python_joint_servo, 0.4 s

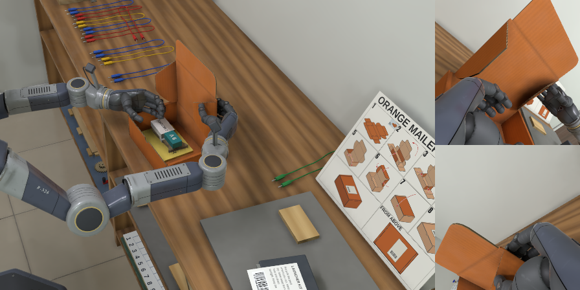R joints 14 52 -21 38 108 -62 -2, 682 -56 1005, -12 99 0, 99 12 1, 22, tips 16 29 123, 21 64 124, 4 67 124, -13 70 121, -27 69 109. L joints 57 18 -67 84 102 -32 1, 559 60 928, 21 -98 -6, -98 -21 -4, 52, tips 15 -13 124, 21 -80 125, 4 -80 125, -12 -81 121, -25 -84 109. Torso joints 557. Base. Camera 165 -1164 1925, 34 68 -65, 91 -41 4
right.servo_j([0.246, 0.908, -0.364, 0.662, 1.877, -1.076, -0.040])
right.gripper.move(0.022)
right.move_thumb(0.016, 0.029, 0.123)
right.move_index(0.021, 0.064, 0.124)
right.move_middle(0.004, 0.067, 0.124)
right.move_ring(-0.013, 0.070, 0.121)
right.move_little(-0.027, 0.069, 0.109)
left.servo_j([0.997, 0.322, -1.167, 1.472, 1.781, -0.552, 0.020])
left.gripper.move(0.052)
left.move_thumb(0.015, -0.013, 0.124)
left.move_index(0.021, -0.080, 0.125)
left.move_middle(0.004, -0.080, 0.125)
left.move_ring(-0.012, -0.081, 0.121)
left.move_little(-0.025, -0.084, 0.109)
torso.move(0.557)
base.move(0.000, 0.000, 0.000)

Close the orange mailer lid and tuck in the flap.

right.servo_j([0.223, 0.944, -0.352, 0.597, 1.888, -1.077, -0.066])
right.gripper.move(0.007)
right.move_thumb(0.015, 0.038, 0.121)
right.move_index(0.021, 0.057, 0.123)
right.move_middle(0.004, 0.062, 0.124)
right.move_ring(-0.013, 0.068, 0.121)
right.move_little(-0.027, 0.070, 0.109)
left.servo_j([0.949, 0.285, -1.111, 1.396, 1.928, -0.591, -0.080])
left.move_middle(0.004, -0.081, 0.125)
left.move_little(-0.028, -0.083, 0.110)
torso.move(0.556)
